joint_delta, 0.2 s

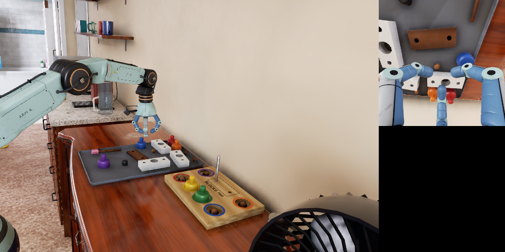R joints -39 52 45 -5 77 -38, 528 425 1054, 4 1 -100, 21 98 2, 36, tips 0 -26 133, 22 13 133, -22 13 132. Torso joints 308. Base. Camera 342 -771 1480, 29 91 -30, 96 -28 6

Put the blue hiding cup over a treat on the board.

R467557394500545530501t500500500i500500500m500500500 B500500500
